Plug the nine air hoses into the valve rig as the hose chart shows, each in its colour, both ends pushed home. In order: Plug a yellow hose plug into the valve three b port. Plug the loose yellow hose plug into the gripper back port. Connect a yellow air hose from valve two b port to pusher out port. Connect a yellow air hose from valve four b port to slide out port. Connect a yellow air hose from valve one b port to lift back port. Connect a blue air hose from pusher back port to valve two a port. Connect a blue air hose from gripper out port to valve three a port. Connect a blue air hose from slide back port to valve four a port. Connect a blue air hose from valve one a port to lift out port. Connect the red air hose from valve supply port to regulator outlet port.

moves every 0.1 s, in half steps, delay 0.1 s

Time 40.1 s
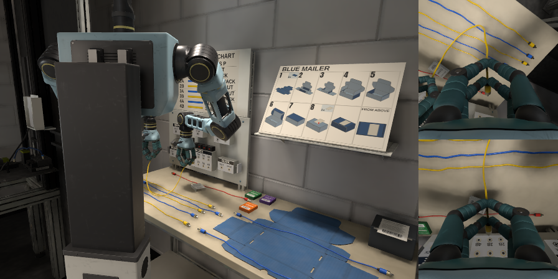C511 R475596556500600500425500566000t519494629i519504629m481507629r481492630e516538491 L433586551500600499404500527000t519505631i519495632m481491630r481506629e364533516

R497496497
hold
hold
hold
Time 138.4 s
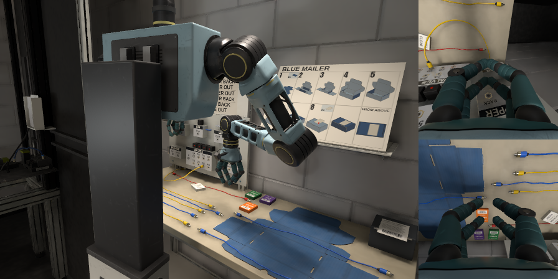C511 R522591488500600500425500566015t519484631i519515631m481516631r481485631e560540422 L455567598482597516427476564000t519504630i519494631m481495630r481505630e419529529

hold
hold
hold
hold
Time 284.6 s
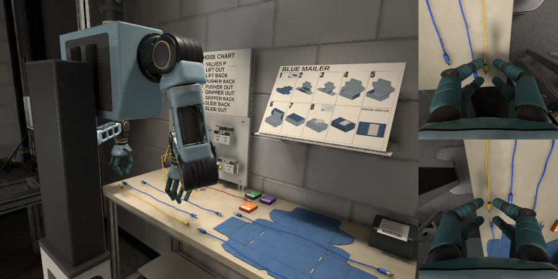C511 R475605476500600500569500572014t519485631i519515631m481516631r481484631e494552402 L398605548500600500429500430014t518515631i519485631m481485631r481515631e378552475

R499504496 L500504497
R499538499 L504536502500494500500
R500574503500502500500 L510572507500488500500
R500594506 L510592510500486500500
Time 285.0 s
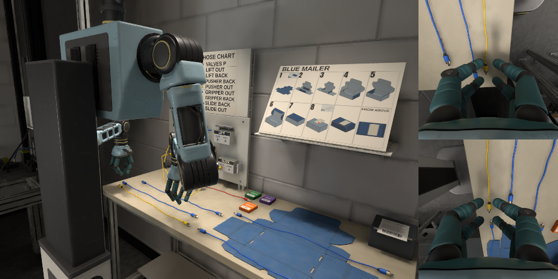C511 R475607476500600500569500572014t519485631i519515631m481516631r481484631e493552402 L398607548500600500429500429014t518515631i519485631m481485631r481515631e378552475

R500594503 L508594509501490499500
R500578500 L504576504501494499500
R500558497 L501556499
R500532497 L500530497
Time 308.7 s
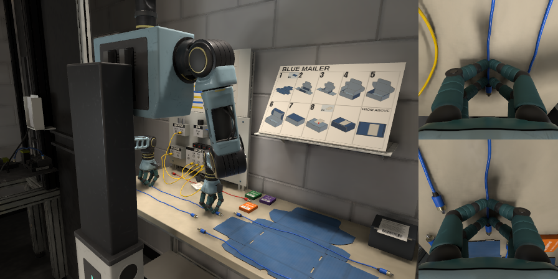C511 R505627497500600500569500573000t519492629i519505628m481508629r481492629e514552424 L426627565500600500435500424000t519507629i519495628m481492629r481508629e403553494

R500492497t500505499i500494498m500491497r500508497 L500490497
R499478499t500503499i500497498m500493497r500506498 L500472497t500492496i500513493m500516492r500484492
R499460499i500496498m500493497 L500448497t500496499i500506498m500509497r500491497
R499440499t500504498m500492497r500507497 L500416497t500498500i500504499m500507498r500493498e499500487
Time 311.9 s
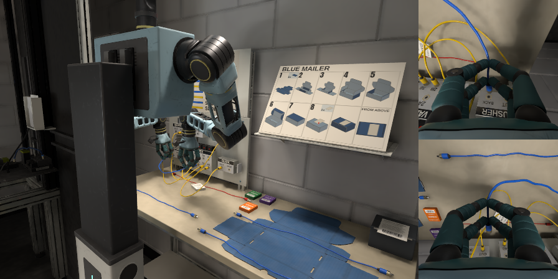C511 R480589525500600500425500566000t519492630i519505629m481508630r481492630e518538458 L443600597518598502425512566000t519507630i519494629m481492630r481508630e395543529

L500496503500510503500
L503496511497520506500
L507498516497520506500
L512498519
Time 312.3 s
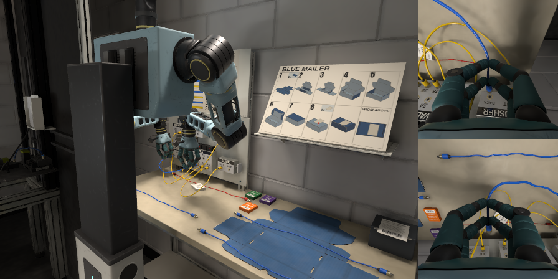C511 R480589525500600500425500566000t519492630i519505629m481508630r481492630e518538458 L444600598516599500430511571000t519507630i519494629m481492630r481508630e396542531

L515500516
L515502513
L513504507
L511504506
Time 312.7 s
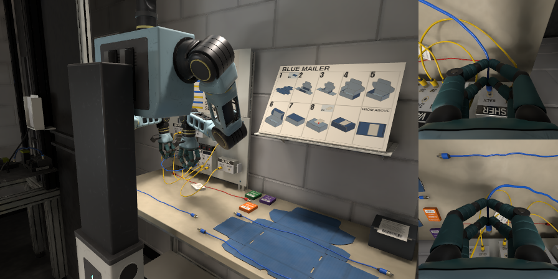C511 R480589525500600500425500566000t519492630i519505629m481508630r481492630e518538458 L446600601515599499432511573000t519507630i519494629m481492630r481508630e400540535

L507504504
L507500504
hold
L503498500
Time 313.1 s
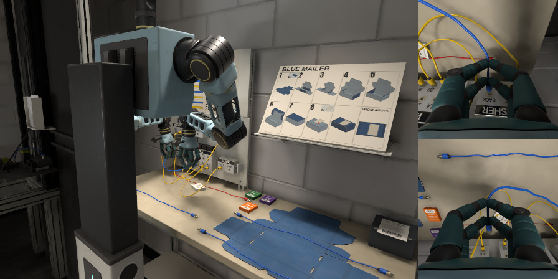C511 R480589525500600500425500566000t519492630i519505629m481508630r481492630e518538458 L447601603516599499432511573000t519507630i519494629m481492630r481508630e402540536

Lt500497499i500504498m500507497r500494497
hold
hold
L504496502
L507496504
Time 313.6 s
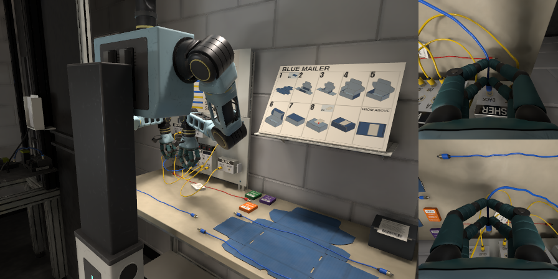C511 R480589525500600500425500566000t519492630i519505629m481508630r481492630e518538458 L447601603515599499432511573000t519507630i519494629m481492630r481508630e402540536

L508496506
L510498507
L511498509
L512498510
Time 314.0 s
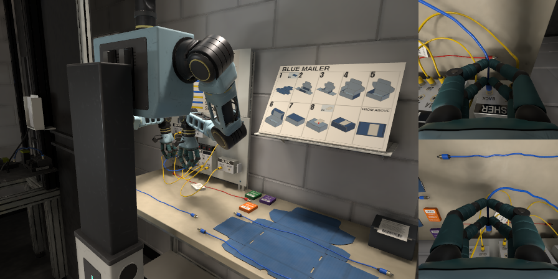C511 R480589525500600500425500566000t519492630i519505629m481508630r481492630e518538459 L448601604515599499432511573000t519507630i519494629m481492630r481508630e403539537

L512498510
L510498507500500500500
L511498506t500496499i500506498m500505498r500495498
Lt500496498i500507497m500507497r500493497
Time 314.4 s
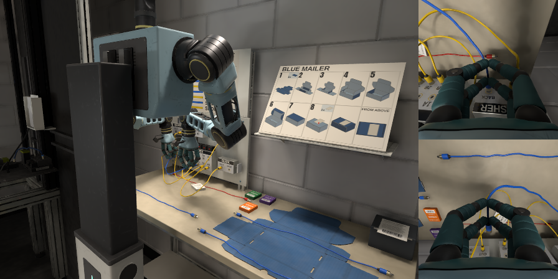C511 R480589525501600500425500566000t519492630i519505629m481508630r481492630e518538459 L449601605515599499432511573000t519507630i519494629m481495629r481506629e405538539

Lt500495498i500508497
Lt500497499i500504498m500505498r500495499
hold
Li500505498m500505498r500495498
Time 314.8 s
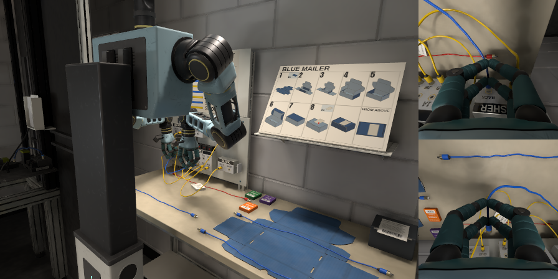C511 R480589525501600500425500566000t519492630i519505629m481508630r481492630e518538459 L449601605515599498432511572000t519507630i519494629m481495629r481506629e405538539

Lt500496498i500507497m500507497r500493497
Lt500495498i500508497m500508497r500492497
L513496505t500494497i500509496m500510495r500491496
L511494503t500497499i500505498m500505498r500495498
Lt500496498i500506497m500507497r500494497
L511492506t500495498i500507497m500508496r500492496
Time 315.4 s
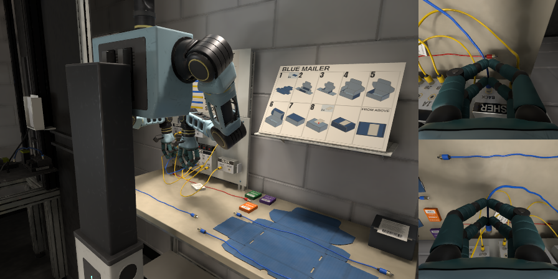C511 R480589525501600500425500566000t519492630i519505629m481508630r481492630e518538459 L449601605515599498432511572000t519506630i519495629m481494630r481506630e405538539

Lt500494498i500509496m500509496r500490496
L511492506t500493497i500510495m500511495r500489495
L513494507i500511495m500512495r500488495
L514494509t500492496i500513494m500513493r500487493
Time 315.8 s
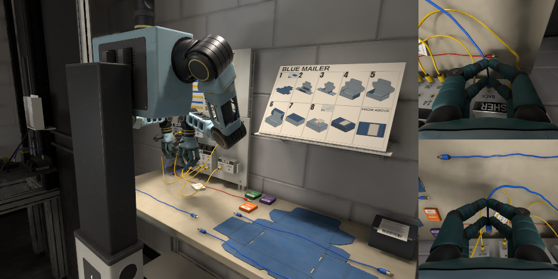C511 R480589525501600500425500566000t519492630i519505629m481508630r481492630e518538459 L449601605515599498432511572000t519506630i519495629m481495630r481506630e405538539

Lt500491496i500514494m500514493r500485493
Lt500495498i500508497m500509496r500491496
L510496504t500497499i500505498m500505498r500494498
hold
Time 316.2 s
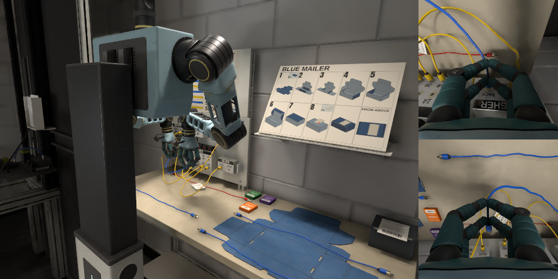C511 R480589525500600500425500566000t519492630i519505629m481508630r481492630e518538459 L450600605515599498432511572000t519506630i519495630m481495630r481506630e406538539

Lm500505498
Lt500495498i500507497m500507497r500493497
Lt500496498i500506497m500505497r500494497
hold
L507498499t500499499i500502498m500502498r500498498
L503498494t500505500i500495500m500496500r500504500
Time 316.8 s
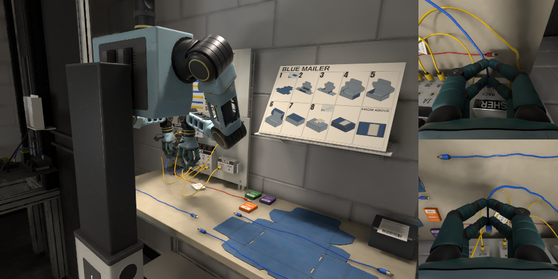C511 R480589525501600500425500566000t519492630i519505629m481508630r481492630e518538459 L450600605515599498432511572000t519507630i519495630m481494630r481506630e406538540

L500498494t500508501i500491501m500491501r500509501
R503500497 L497496494i500491501m500491501r500509501
R507498493500504500500 L490484490t500505501i500494501r500510502
R513498488501508499500 L481472480t500502500r500506501
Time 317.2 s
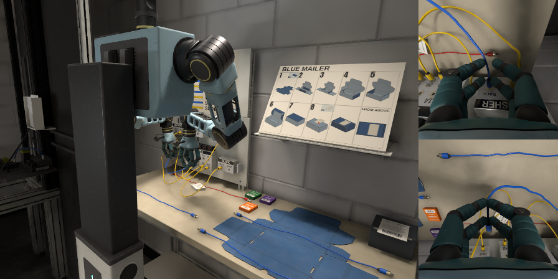C511 R480589525500600500425500566000t519492630i519505629m481508630r481492630e518538458 L450600605515599499432511573011t519514631i519486631m481486631r481513630e405538539

R519498482501512499500 L468468467r500501500
R523498481501514499500 L459472454500500503500r500499500
R526500481501514499500 L447482435498500504500
R529500481501516499500 L434486419500500506500e431516439
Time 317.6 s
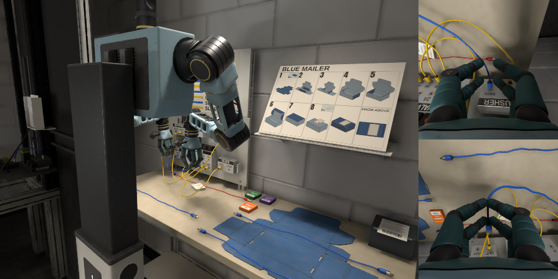C511 R484589523501600501430500571000t519492630i519505629m481508630r481492630e520540456 L444595599515599500432510573014t519515631i519485631m481484631r481516631e398540535

R529500481500516500500 L425488398498502507500
R530500480500518500500 L425488381500504508500
R529498478501516499500 L446492364498514510500
R529500478500516497500 L477496357498522510500
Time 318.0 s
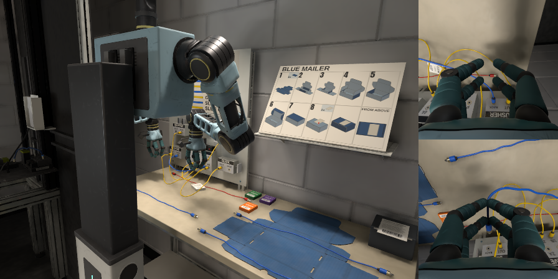C511 R489589520501600501438500578000t519492630i519505629m481508630r481492630e523541452 L431593582510599500433507574014t519515631i519485631m481484631r481516631e383542521

R527500479501516499500 L519502358498532510500e465498434
R527500482501516499500 L553508364500540508500e487504454
R527500485501514499500 L574510372500544508500e503510475
R524500485499512499500 L580510378501544507500e513512488
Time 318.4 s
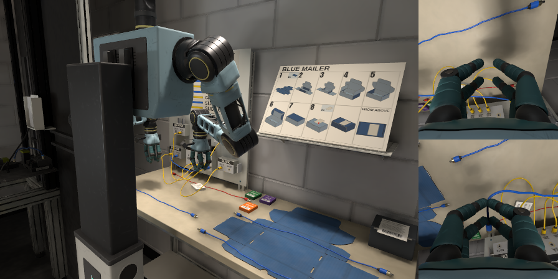C511 R494589517502600502446500584000t519492630i519505629m481508630r481492630e525542448 L435593557504600500448502586014t519515631i519485631m481484631r481516631e374542508

R522500485499512499500 L574508392500538506500e519514493
R517500486500510500500 L559506408500532503500e521514496
R512498489501508499500e512498492 L537504440499520501500e516510499
L518502469500510500500
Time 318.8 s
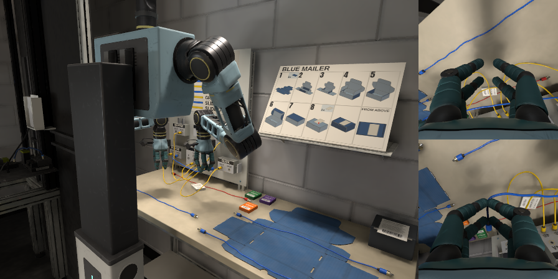C511 R497589515503600501451500587000t519493630i519506629m481508630r481492630e527543445 L447595540501600500469500595014t519515631i519485631m481484631r481516631e377544506

hold
Ri500493497
hold
L500498497 B500500501
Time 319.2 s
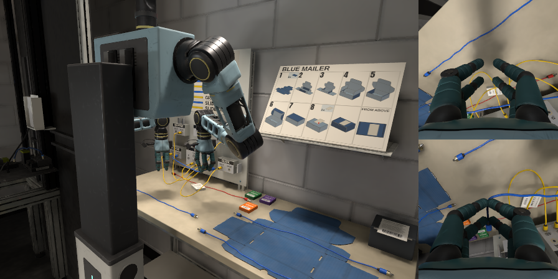C511 R498589515503600501453500588000t519493630i519506629m481508630r481492630e528542445 L448595538501600500471500596014t519515631i519485631m481484631r481516631e378544506

B500501507
B499502519
B498504533
B497505545
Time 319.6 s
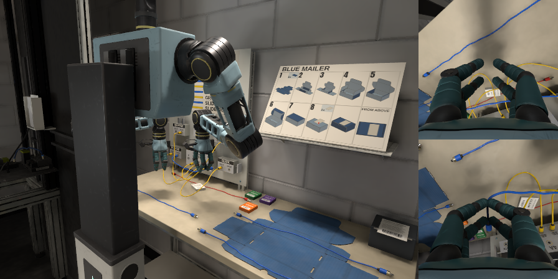C511 R495589517503600502449500586000t519493630i519506629m481508630r481492630e528542447 L444595538501600500467500595014t519515631i519485631m481484631r481516631e376544505

B497506556
B496507565
B496508571
B496509574
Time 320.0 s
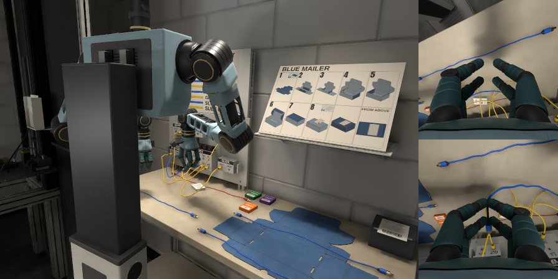C511 R478589525503600502435500576000t519493630i519506629m481508630r481492630e523542461 L425595537501600500452500587014t519515631i519485631m481484631r481516631e364544493

B496509575
B495508573
B496508569
B496507562
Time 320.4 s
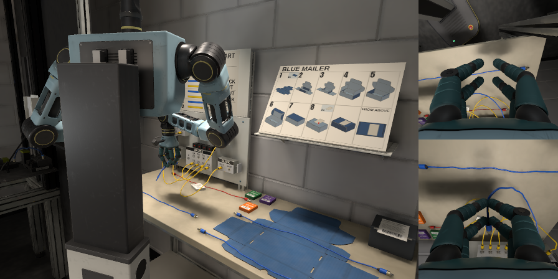C511 R455589531503600503420501560000t519493630i519505629m481508630r481492630e513542479 L400595531501600500434500575014t519515631i519485631m481484631r481516631e351544475

B497506553
B498504541
B499503528
B499502515
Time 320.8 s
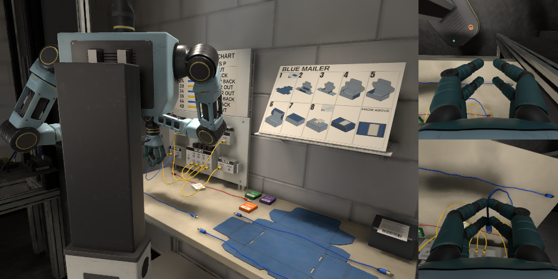C511 R440589532502600503412501548000t519493630i519505629m481508630r481492630e504542490 L386595524501600501423500564014t519515631i519485631m481484631r481516631e345544461

hold
hold
B500500500
hold
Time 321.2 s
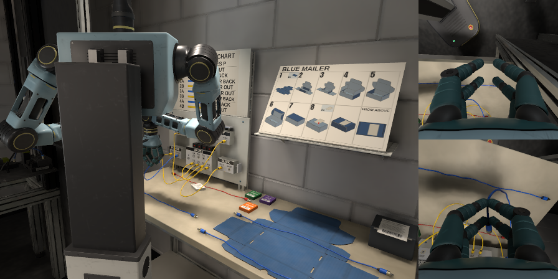C511 R438589533502600503411500546000t519493630i519505629m481508630r481492630e502542492 L384595523501600501422500563014t519515631i519485631m481484631r481516631e344544458

R514496509500504500500 L501498499
R540490534500516500500 L504494502
R571492563503526500500 L508492503500502500500
R591502584504534499500 L510490504
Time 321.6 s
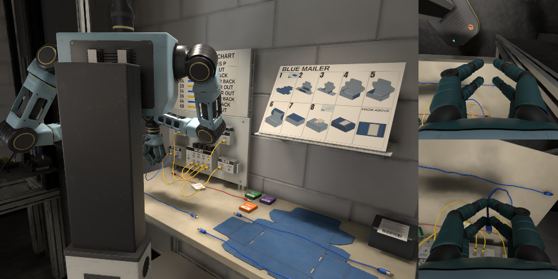C511 R442588536502600503414500551000t519493630i519505629m481508630r481492630e504542492 L384595524501600501422500563014t519515631i519485631m481484631r481516631e344544458

R604516597507532496500 L511490506
R603528603510522493500t500505498i500492497m500490496r500509496 L510490504500502500500
R596532602513510490500t500507497i500490495m500488494r500512495 L510490504
R587526594512504492500t500509496i500488494m500485493r500514493 L508490503499502501500
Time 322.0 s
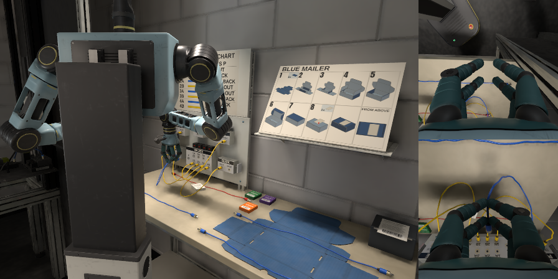C511 R459592554505600506424500565000t519493630i519505629m481508630r481492630e509539495 L386593525501600500423500564014t519515631i519485631m481484631r481516631e345545460

R576514583509502495500t500510495i500486492m500483491r500517491 L508490503499502501500
R561506567506500497500t500512494i500484491m500481490r500519490 L507492504
R543500548t500513494i500482490m500479489r500521489 L506494503500502500500
R523498525m500479488 L503496500
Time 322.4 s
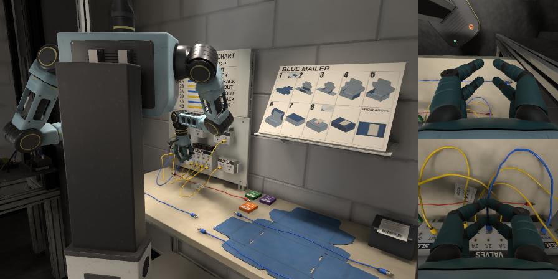C511 R472594568508599510424500566000t519493629i519505629m481507630r481492630e511535499 L387592526500600500424500565014t519515631i519485631m481484631r481516631e345546462

hold
Rt500509496i500487494m500485492r500515493
Rt500504498i500494497m500491496r500508496
hold
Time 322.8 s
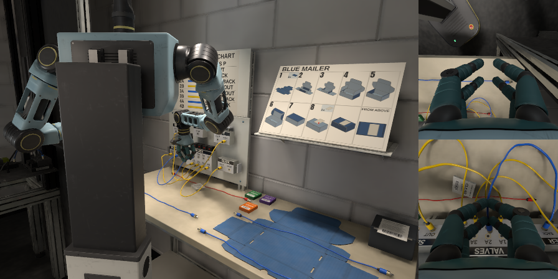C511 R474594571509599510424500565000t519493630i519505629m481508630r481492630e511534500 L387591526500600500424500565014t519515631i519485631m481484631r481516631e346546463

Ri500493497
Rr500509496
R501498499
R508498506497504503500
R518496516494508506500
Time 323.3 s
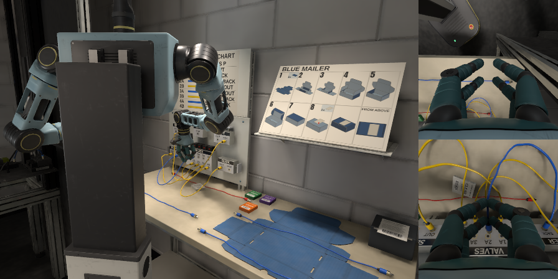C511 R474594571509599511424500565000t519493630i519505629m481508630r481492630e511534500 L387591526500600500424500565014t519515631i519485631m481484631r481516631e346546463

R522498520494508506500
R521502519
R514504512
R510506507
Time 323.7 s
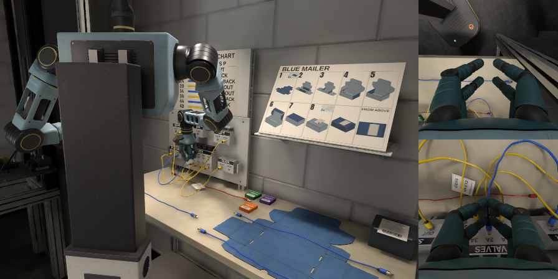C511 R477595574506600507427500568000t519493630i519505629m481508630r481492630e510532503 L387591526500600500424500565014t519515631i519485631m481484631r481516631e346546463

R508504506
R507502504
R506500503
hold
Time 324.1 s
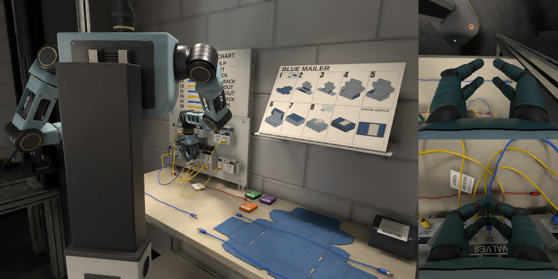C511 R479595575506600507427500568000t519493630i519505629m481508630r481492630e509531503 L387591526500600500424500565014t519515631i519485631m481484631r481516631e346546463

R503498500t500507497i500491496m500488495r500511495
Rt500508496i500488494m500486493r500514493
Rt500510496i500486493m500484492r500516492
Rt500512494i500482490m500480489r500520489
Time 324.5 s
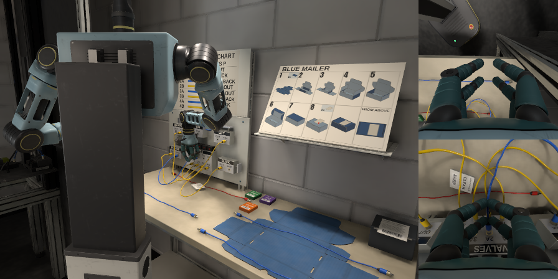C511 R479595576506600507427500568000t519493630i519505629m481508630r481492630e509531503 L387591526500600500424500565014t519515631i519485631m481484631r481516631e346546463

R506498503t500516492i500478486m500475485r500525485
R508498506i500477486
R510498507m500475484
R513498507
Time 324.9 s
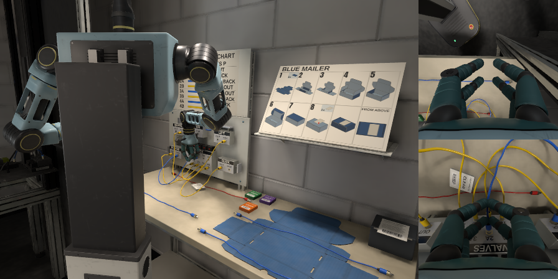C511 R479595576506600507427500568000t519494630i519505629m481507630r481493630e509531504 L387591526500600500424500565014t519515631i519485631m481484631r481516631e346546463

R514498509t500514493i500480488m500477487r500522487
R514500512t500510495i500486492m500483491r500517491
R515500513t500506497i500492496m500489495r500510495
R517500515t500503499i500496499m500494498r500506498
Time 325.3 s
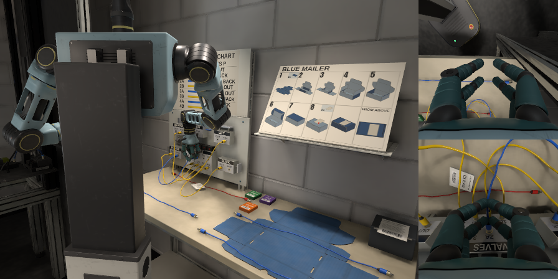C511 R480595577506600507427500568000t519494630i519505629m481507630r481492630e509530504 L387591526500600500424500565014t519515631i519485631m481484631r481516631e346546463

hold
hold
Rt499504498i500494497m500494497r500505498
Rt499505498i500492496m500492496r500507497
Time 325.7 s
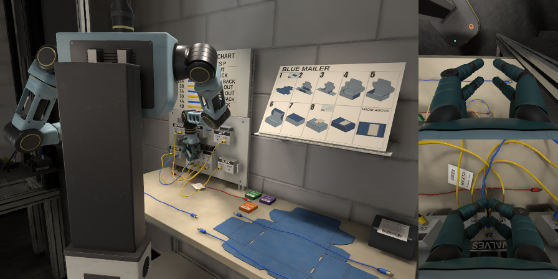C511 R481595578506600507427500568000t519493630i519506630m481506630r481494629e508530505 L387591526500600500424500565014t519515631i519485631m481484631r481516631e346546463

R510500502t500506498i500491496m500491496r500508497
Rt500507497i500490495m500490495r500509496
R513500502t500508497i500489495m500489495r500510495
Rt500509496i500488494m500487493r500511494
R514500503i500486493m500486493r500512494
R514500503t500510495i500485492m500484492r500514493
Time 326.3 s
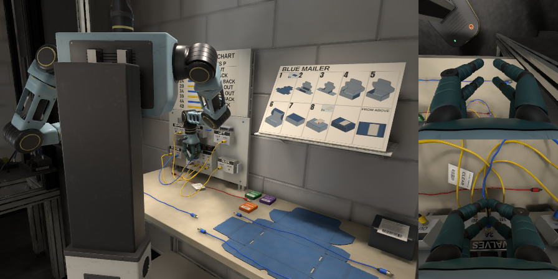C511 R481595578506600507427500568000t519494630i519505630m481506630r481495629e508530505 L387591526500600500424500565014t519515631i519485631m481484631r481516631e346546463

Ri500484491m500483491r500515492
Rt500512494i500483490m500482490r500516491
Ri500482490m500481489r500517491
Rt500513493i500481489m500480488r500518490
Rt500514493i500480488m500478487r500519489
Rt500514492i500479487m500477486r500520488
Rt500515492i500478486m500476485r500521487
R513498502t500516491i500477485m500475484r500522486
Ri500476485
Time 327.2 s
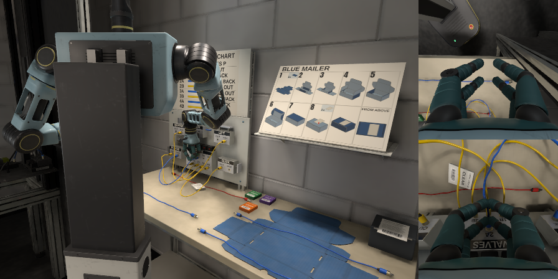C511 R481595578506600507426500568000t519495630i519505629m481506630r481496629e509530505 L387591526500600500424500565014t519515631i519485631m481484631r481516631e346546463

R514496503
hold
hold
R515498505
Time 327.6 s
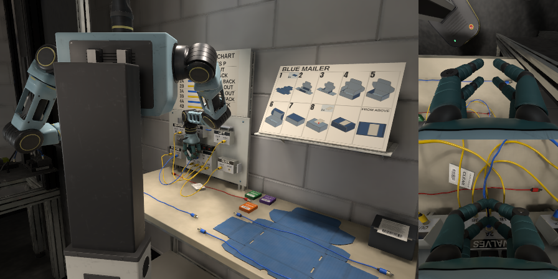C511 R481595578506600507426500568000t519495630i519505629m481506630r481496629e509530505 L387591526500600500424500565014t519515631i519485631m481484631r481516631e346546463

hold
hold
hold
R510500499t500514492i500478487m500477486r500520487
R506500494t500506496i500489494m500488493r500509494
